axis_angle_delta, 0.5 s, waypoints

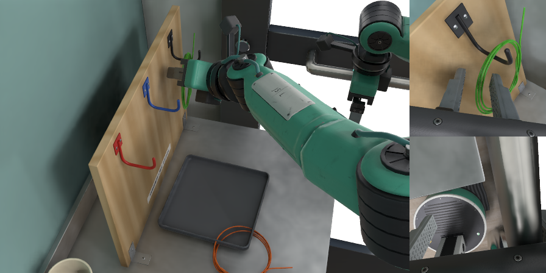R 483 -312 980, 0 1 -100, 0 -100 -1, 110. L 814 -189 1092, 77 -41 -49, -63 -56 -53, 32. Camera 530 454 1728, 23 -61 -76, -94 -33 -2

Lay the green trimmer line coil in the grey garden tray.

right position: 0.0 0.0 0.0
left position: 0.0 -0.1 0.0; gripper: 0.0
